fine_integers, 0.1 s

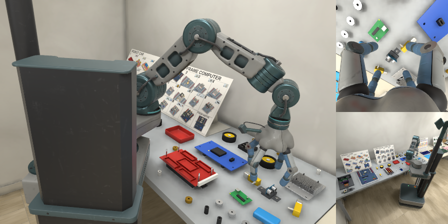R 59 -495 93, 0 0 -100, 60 -80 0, 101, tips 0 -60 158, 60 0 157, 0 60 157, -60 0 157. Base. Camera -627 -201 558, 92 4 -39, 7 -100 5
5884,-49471,9337,29814,9901,29,10116,0,-6001,15783,5988,0,15745,0,6015,15729,-5994,0,15748,0,0,0

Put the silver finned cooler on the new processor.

5910,-49456,9351,29810,9901,15,10120,0,-6064,15812,6027,0,15746,0,6005,15757,-6033,0,15749,453,-12,-583
